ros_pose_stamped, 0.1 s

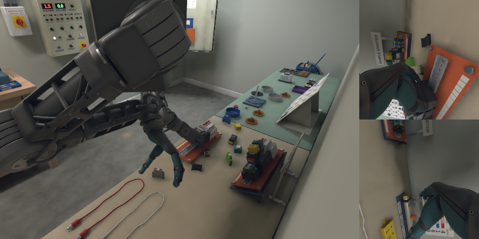R 34 -193 213, -34 -61 -72, 89 -45 -4, 96, tips 15 -12 123, 21 106 124, 4 106 125, -13 107 122. L 216 195 57, 48 58 -66, -68 72 14, 52, tips 16 -13 124, 21 -81 125, 4 -81 125, -13 -80 121. Base. Camera 40 -648 687, 10 85 -51, 99 -10 2
right_pose: {position: {x: 0.0339, y: -0.1931, z: 0.2134}, orientation: {x: 0.783, y: 0.494, z: -0.330, w: 0.181}}
right_gripper: {position: 0.0960}
right_thumb: {thumb_x: 0.0150, thumb_y: -0.0121, thumb_z: 0.1231}
right_index: {index_x: 0.0211, index_y: 0.1057, index_z: 0.1242}
right_middle: {middle_x: 0.0040, middle_y: 0.1064, middle_z: 0.1253}
right_ring: {ring_x: -0.0125, ring_y: 0.1067, ring_z: 0.1216}
left_pose: {position: {x: 0.2158, y: 0.1952, z: 0.0569}, orientation: {x: -0.309, y: 0.858, z: 0.209, w: 0.355}}
left_gripper: {position: 0.0522}
left_thumb: {thumb_x: 0.0160, thumb_y: -0.0134, thumb_z: 0.1245}
left_index: {index_x: 0.0212, index_y: -0.0806, index_z: 0.1250}
left_middle: {middle_x: 0.0038, middle_y: -0.0806, middle_z: 0.1253}
left_ring: {ring_x: -0.0125, ring_y: -0.0803, ring_z: 0.1215}
base: {forward: 0.0000, left: 0.0000, turn_left: 0.000}

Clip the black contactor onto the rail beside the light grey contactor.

right_pose: {position: {x: 0.0338, y: -0.1930, z: 0.2135}, orientation: {x: 0.783, y: 0.494, z: -0.330, w: 0.181}}
right_thumb: {thumb_x: 0.0149, thumb_y: -0.0120, thumb_z: 0.1231}
right_index: {index_x: 0.0211, index_y: 0.1056, index_z: 0.1243}
right_ring: {ring_x: -0.0126, ring_y: 0.1067, ring_z: 0.1216}
left_pose: {position: {x: 0.2143, y: 0.1974, z: 0.0558}, orientation: {x: -0.317, y: 0.854, z: 0.191, w: 0.365}}
left_gripper: {position: 0.0378}
left_thumb: {thumb_x: 0.0167, thumb_y: -0.0623, thumb_z: 0.1065}
left_index: {index_x: 0.0205, index_y: -0.0510, index_z: 0.1180}
left_middle: {middle_x: 0.0048, middle_y: -0.0631, middle_z: 0.1210}
left_ring: {ring_x: -0.0120, ring_y: -0.0722, ring_z: 0.1204}
